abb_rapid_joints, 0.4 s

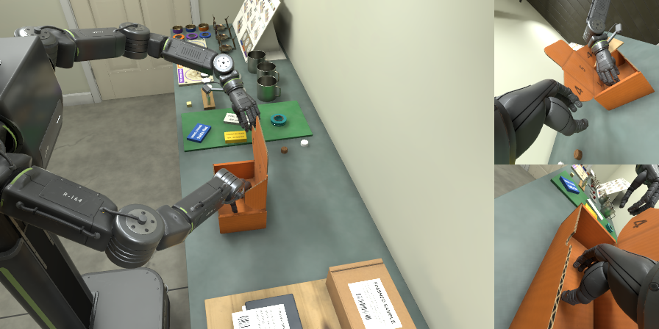R joints 62 23 -91 72 84 -36 -34, 544 -8 15, 10 -2 -99, 25 97 1, 46, tips 12 9 105, 18 67 105, 4 68 105, -11 69 102, -23 71 92. L joints 65 48 -79 70 133 -45 -79, 597 198 136, 17 -30 -94, -32 89 -34, 22, tips 13 -22 104, 18 -57 105, 3 -57 105, -10 -57 102, -23 -58 92. Torso joints 831. Base. Camera 493 -759 889, 8 72 -69, 99 -13 -2
T_ROB_R: MoveAbsJ [62.3,22.8,-91.1,72.0,84.2,-35.5,-34.4], vmax, fine, tool0;
T_ROB_R: g_MoveTo 45.9;
T_ROB_R: Set_thumb [12.5,9.2,104.7];
T_ROB_R: Set_index [17.8,67.3,105.0];
T_ROB_R: Set_middle [3.6,68.2,105.3];
T_ROB_R: Set_ring [-10.6,69.2,102.0];
T_ROB_R: Set_little [-22.9,70.5,92.0];
T_ROB_L: MoveAbsJ [65.1,48.1,-79.4,70.1,133.4,-45.5,-78.9], vmax, fine, tool0;
T_ROB_L: g_MoveTo 22.1;
T_ROB_L: Set_thumb [12.7,-22.0,104.1];
T_ROB_L: Set_index [17.9,-56.6,105.0];
T_ROB_L: Set_middle [3.0,-56.9,105.3];
T_ROB_L: Set_ring [-10.1,-56.8,101.7];
T_ROB_L: Set_little [-23.1,-58.5,91.8];
Set_torso [831.3];
Set_base [0.0,0.0,0.0];

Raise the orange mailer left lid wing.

T_ROB_R: MoveAbsJ [61.2,21.8,-91.2,69.7,84.9,-34.9,-36.3], vmax, fine, tool0;
T_ROB_R: g_MoveTo 44.5;
T_ROB_R: Set_thumb [13.5,15.2,103.8];
T_ROB_R: Set_index [17.8,75.7,105.3];
T_ROB_R: Set_middle [3.7,68.4,105.3];
T_ROB_R: Set_ring [-10.6,69.2,101.8];
T_ROB_R: Set_little [-23.0,70.2,91.9];
T_ROB_L: MoveAbsJ [67.4,41.5,-79.9,63.3,133.2,-46.4,-76.7], vmax, fine, tool0;
T_ROB_L: g_MoveTo 22.2;
T_ROB_L: Set_thumb [12.0,-22.0,104.0];
T_ROB_L: Set_index [18.0,-56.7,104.9];
T_ROB_L: Set_middle [3.0,-57.0,105.3];
T_ROB_L: Set_ring [-10.1,-56.7,101.7];
T_ROB_L: Set_little [-23.1,-58.6,91.8];
Set_torso [829.4];
